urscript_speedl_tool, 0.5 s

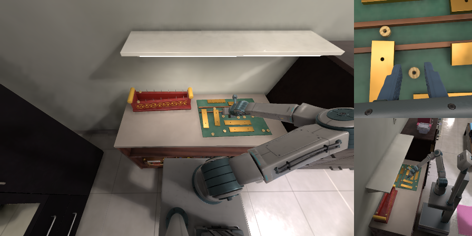R 365 712 537, -2 86 50, 100 -1 5, 32. Base. Camera 775, 0 82 57, 100 0 0

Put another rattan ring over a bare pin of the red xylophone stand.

speedl(in_tool([-0.034, -0.001, 0.058, 0.00, 0.00, 0.00]), a=5)
rq_move(181)
set_base([0.000, 0.000, 0.000])
